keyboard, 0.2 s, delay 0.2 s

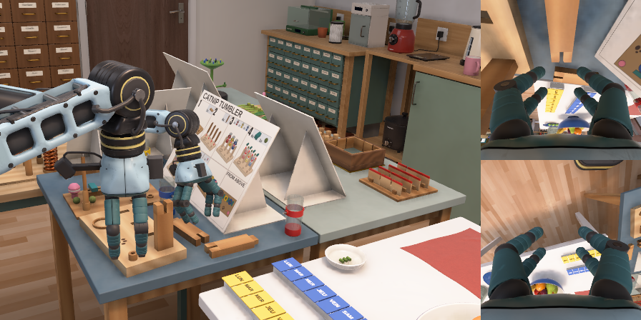R -151 390 686, 0 100 0, -22 0 98, 50, tips 19 -33 131, 19 33 131, -19 33 131, -19 -33 131. L -72 583 1140, 23 93 -28, 77 0 64, 45, tips 19 31 131, 19 -30 131, -19 -30 131, -19 30 131. Base. Camera 661, 1 36 93, 100 -4 0

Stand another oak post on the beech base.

-
